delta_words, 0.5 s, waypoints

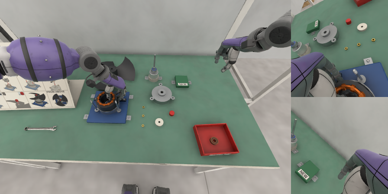R 304 335 394, 0 100 0, -15 0 99, 22, tips 15 21 124, 15 73 126, 7 43 74, -10 40 66. L -143 478 329, -26 96 -13, -90 -29 -31, 26, tips 14 -26 124, 20 -68 125, 2 -67 125, -13 -60 120. Base. Head 4 55. Camera 537, 0 82 57, 100 0 0

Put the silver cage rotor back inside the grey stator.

R up 1t500500500i500499500m500501499r500500500 L up 7 tipleft 1 open 10t500505500i501496500m501495500r500488502 B500500500
